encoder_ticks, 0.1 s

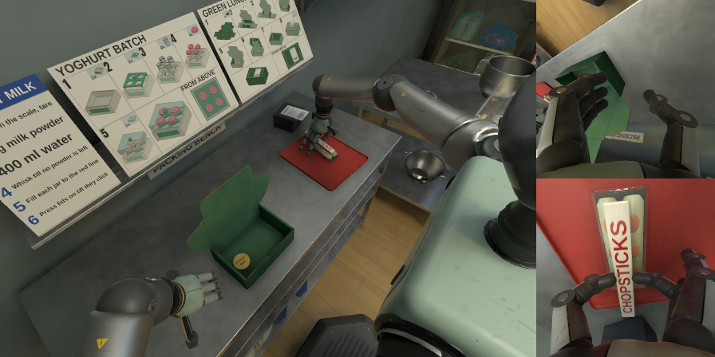R joints 86 38 -126 34 -62 28 20, 618 -541 33, 0 -1 -100, 27 96 -1, 20, tips 0 -22 129, 23 82 143, 0 16 130, -23 87 141. L joints 119 69 -124 124 -57 9 24, 472 253 197, 16 -34 -93, 54 82 -20, 52, tips 0 36 145, 23 -34 147, 0 -34 147, -23 -34 147. Torso joints 760. Base. Camera 174 314 886, 44 -49 -76, -77 -63 -4
3023,2483,612,2440,1337,2371,2278,20,0,-22,129,23,82,143,0,16,130,-23,87,141,3408,2829,642,3458,1396,2153,2321,52,0,36,145,23,-34,147,0,-34,147,-23,-34,147,760,0,0,2048

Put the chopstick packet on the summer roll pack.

3021,2483,613,2441,1339,2369,2279,19,0,-22,129,23,82,143,0,16,130,-23,88,141,3407,2829,642,3458,1397,2153,2321,52,0,36,145,23,-33,147,0,-34,147,-23,-34,147,760,0,0,2048
